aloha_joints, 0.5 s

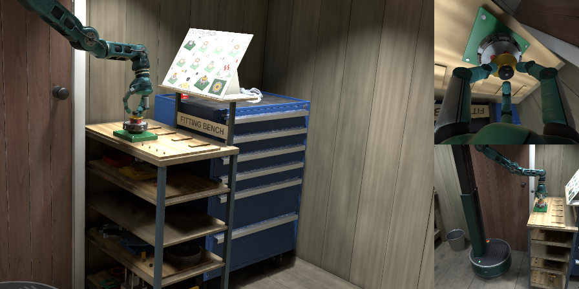R joints 3 47 38 -23 -86 -86, 610 -23 969, 2 30 -95, 8 95 30, 39, tips 0 -27 152, 24 14 153, -24 14 152. Torso joints 842. Base. Camera -872 -1739 1395, 74 63 -24, 66 -75 6
[0.047, 0.821, 0.655, -0.395, -1.501, -1.499, 0.26, 0.000, -0.027, 0.152, 0.024, 0.014, 0.153, -0.024, 0.014, 0.152, 0.842, 0.000, 0.000, 0.000]

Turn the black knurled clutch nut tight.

[0.044, 0.825, 0.646, -0.181, -1.110, -2.659, 0.27, 0.000, -0.027, 0.152, 0.024, 0.014, 0.153, -0.025, 0.015, 0.152, 0.842, 0.000, 0.000, 0.000]
